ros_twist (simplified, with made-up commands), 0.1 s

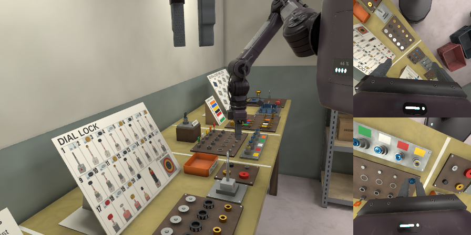R 124 -510 76, 1 0 -100, 34 94 0, 17. L 512 -6 475, 0 0 -100, 0 100 0, 110. Base. Camera 674 413 471, -28 -92 -27, -95 31 -6

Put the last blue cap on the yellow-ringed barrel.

right_twist: {linear: {x: -0.045, y: 0.040, z: -0.004}, angular: {x: -0.02, y: -0.04, z: 0.67}}
right_gripper: {position: 0.000}
left_twist: {linear: {x: 0.003, y: -0.002, z: -0.001}, angular: {x: 0.00, y: 0.00, z: 0.00}}
left_gripper: {position: 0.110}
cmd_vel: {linear: {x: 0.000, y: 0.000}, angular: {z: 0.00}}
